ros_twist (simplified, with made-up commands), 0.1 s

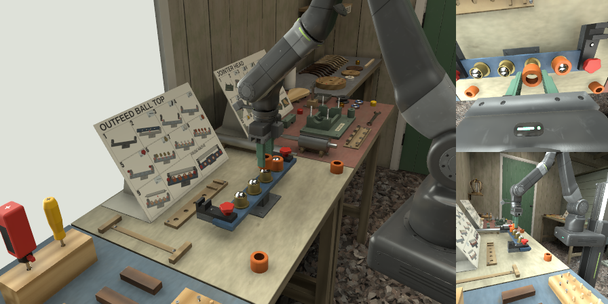R 524 41 130, 0 0 -100, 24 -97 0, 40. Base. Camera -100 785 633, 65 -62 -44, -71 -70 -4

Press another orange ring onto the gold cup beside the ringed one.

twist: {linear: {x: 0.001, y: -0.004, z: -0.023}, angular: {x: 0.00, y: 0.00, z: 0.00}}
gripper: {position: 0.030}
cmd_vel: {linear: {x: 0.000, y: 0.000}, angular: {z: 0.00}}
